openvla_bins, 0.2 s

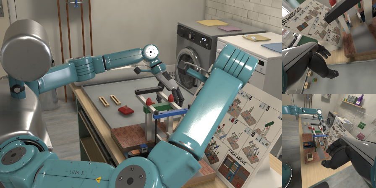R 131 58 836, -36 79 50, 38 -36 85, 32, tips 15 23 124, 21 70 125, 4 70 125. L 109 44 1422, -1 92 39, -80 -24 55, 61, tips 15 -9 124, 21 -85 125, 4 -85 125. Base. Camera 673, 1 -92 -39

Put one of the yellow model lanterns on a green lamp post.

128 128 128 128 128 128 85 128 128 128 128 128 128 128 128 128 128 128 129 128 128 128 163 128 128 128 128 128 128 128 128 128 128 128 128
